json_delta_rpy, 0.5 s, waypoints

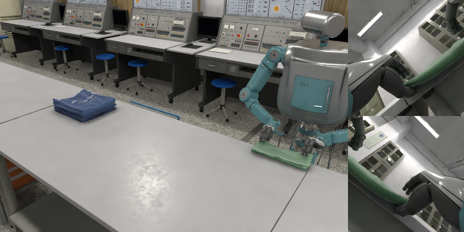R 496 -110 827, 87 6 -50, 49 4 87, 47, tips 15 10 125, 21 74 126, 4 70 126. L 497 95 825, 86 -9 -50, -50 5 -87, 39, tips 15 -18 124, 21 -71 125, 4 -71 125. Base. Camera 1830 314 1598, -73 -54 -42, -60 80 0

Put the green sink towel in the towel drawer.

{"right": {"position": {"x": -4.9, "y": 0.4, "z": -5.1}, "rotation": {"roll": -0.1, "pitch": 0.8, "yaw": 0.0}, "grip": 0.28, "thumb": {"thumb_x": 0.0, "thumb_y": 9.9, "thumb_z": 0.0}, "index": {"index_x": 0.0, "index_y": -11.6, "index_z": 0.0}, "middle": {"middle_x": 0.0, "middle_y": -11.5, "middle_z": 0.1}}, "left": {"position": {"x": -3.7, "y": 0.9, "z": -4.5}, "rotation": {"roll": 0.4, "pitch": 0.2, "yaw": 0.1}, "grip": 0.23, "thumb": {"thumb_x": 0.1, "thumb_y": -9.1, "thumb_z": 0.0}, "index": {"index_x": 0.0, "index_y": 9.6, "index_z": 0.0}, "middle": {"middle_x": 0.0, "middle_y": 7.7, "middle_z": 0.0}}, "base": {"forward": 0.0, "left": -0.2, "turn_left": 0.0}}
